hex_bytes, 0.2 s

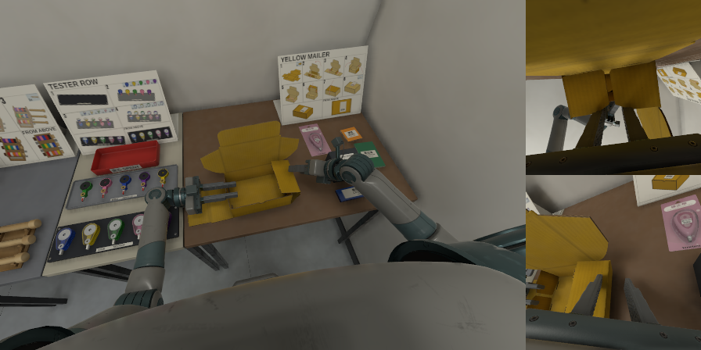R 131 674 445, -49 73 48, 87 47 16, 46. L -108 684 365, 98 8 20, -20 -1 98, 32. Base. Head -12 58. Camera 764, 0 85 53, 100 0 0

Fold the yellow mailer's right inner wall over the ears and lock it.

7C56E289D7158D674EA4E7FD7FB801800800800BBE800800800800800
